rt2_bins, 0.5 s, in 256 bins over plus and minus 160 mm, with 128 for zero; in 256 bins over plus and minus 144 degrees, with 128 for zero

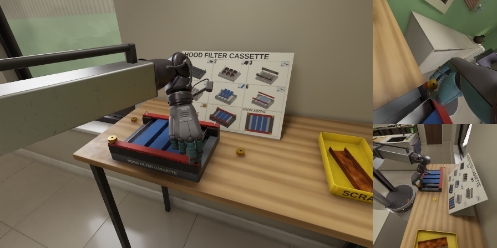R 590 -465 85, 1 -1 -100, -96 -27 -1, 20, tips 14 29 122, 24 65 123, 6 64 123, -8 29 64, -17 31 57. Base. Camera 173 -515 425, 85 13 -50, 11 -99 -6

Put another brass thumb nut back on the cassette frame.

0 128 128 128 128 128 167 184 127 121 130 129 134 129 128 132 129 128 128 128 128 128 127 128 128 128
